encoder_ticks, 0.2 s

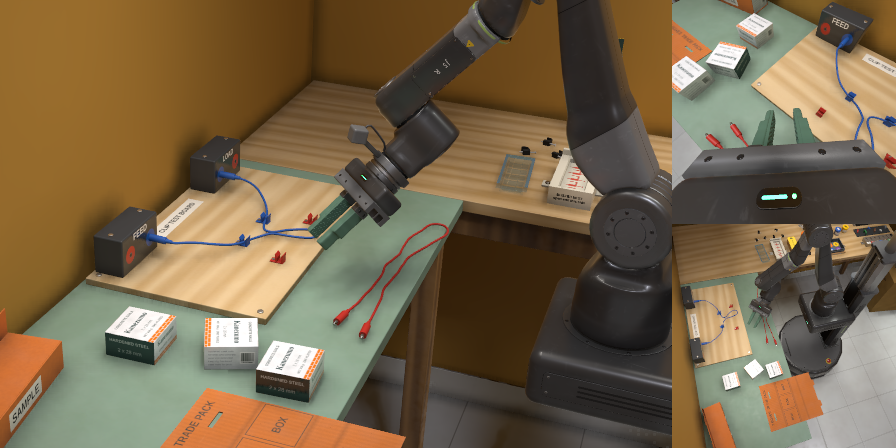R joints 7 31 108 83 34 57, 514 63 894, 56 49 -67, 70 -71 7, 26. Torso joints 414. Base. Camera 19 1468 1662, 28 -85 -45, -94 -34 5
2123,2398,3271,2990,2430,2699,26,414,0,0,2048

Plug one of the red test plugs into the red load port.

2132,2435,3251,2911,2559,2633,26,414,0,0,2048
